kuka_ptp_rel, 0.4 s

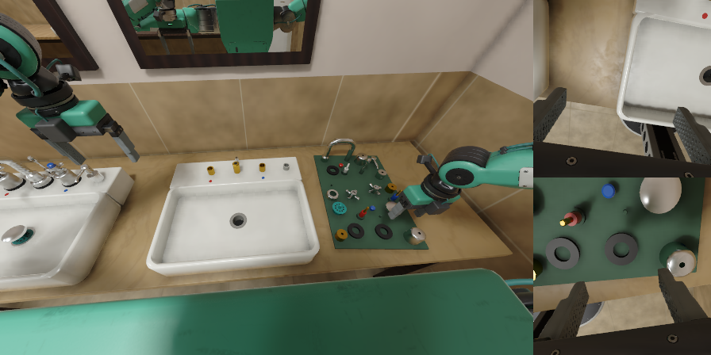R joints -5 117 -21 133 93 -53 38, 355 -447 144, 0 -1 -100, 0 -100 1, 72. L joints 102 68 -77 121 -73 108 -124, 446 332 351, 0 1 -100, 0 -100 -1, 110. Torso joints 644. Base. Camera 130 -6 630, 63 -5 -77, -8 -100 0

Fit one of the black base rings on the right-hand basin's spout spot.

R: PTP_REL {A1 5.94, A2 -1.86, A3 -5.09, A4 0.04, A5 -1.56, A6 -2.05, A7 0.66}
